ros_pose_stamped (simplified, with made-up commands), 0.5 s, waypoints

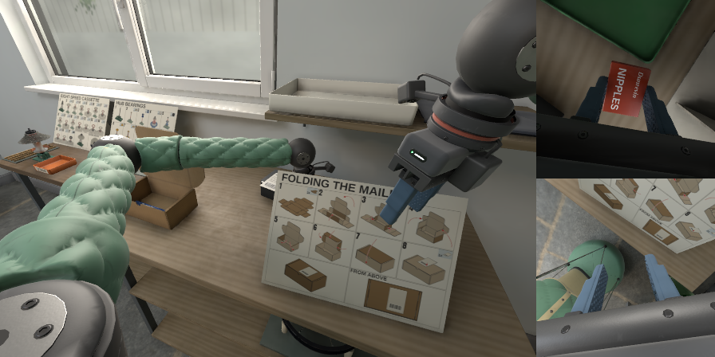R 460 54 1115, 9 18 -98, 90 -44 0, 48. L 727 312 822, 11 -18 -98, -85 -53 0, 44. Base. Camera 134 57 1326, 69 50 -52, 58 -81 0
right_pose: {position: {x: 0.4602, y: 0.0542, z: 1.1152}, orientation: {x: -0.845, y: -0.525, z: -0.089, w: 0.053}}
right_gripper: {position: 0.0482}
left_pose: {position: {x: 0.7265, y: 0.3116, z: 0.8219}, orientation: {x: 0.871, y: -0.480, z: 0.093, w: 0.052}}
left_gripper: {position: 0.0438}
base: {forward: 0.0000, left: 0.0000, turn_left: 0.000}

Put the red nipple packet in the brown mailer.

right_pose: {position: {x: 0.4605, y: 0.0535, z: 1.1150}, orientation: {x: -0.845, y: -0.524, z: -0.089, w: 0.053}}
left_pose: {position: {x: 0.6191, y: 0.4664, z: 0.8580}, orientation: {x: 0.943, y: -0.319, z: 0.095, w: 0.032}}
left_gripper: {position: 0.0333}
